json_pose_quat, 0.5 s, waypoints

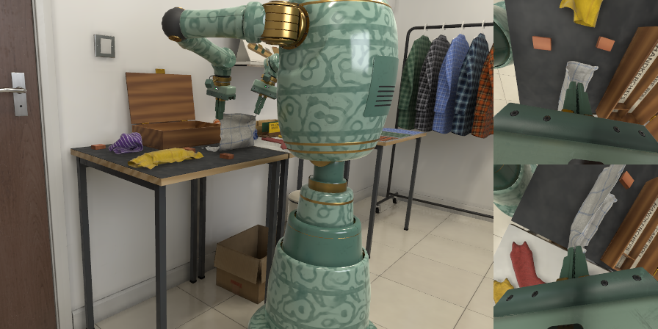R 443 -155 957, 13 31 -94, 69 66 31, 2. L 452 61 947, 14 -7 -99, 99 0 14, 2. Base. Camera -597 1108 1094, 64 -74 -22, -75 -66 4
{"right": {"position": [0.443, -0.155, 0.957], "rotation": [0.000, 0.376, 0.910, 0.172], "gripper": 0.002}, "left": {"position": [0.452, 0.061, 0.947], "rotation": [0.075, 0.708, 0.702, 0.023], "gripper": 0.002}, "base": [0.000, 0.000, 0.000]}

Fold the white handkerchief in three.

{"right": {"position": [0.399, -0.155, 0.925], "rotation": [-0.006, 0.375, 0.912, 0.169], "gripper": 0.003}, "left": {"position": [0.408, 0.062, 0.913], "rotation": [0.068, 0.709, 0.702, 0.020], "gripper": 0.003}}
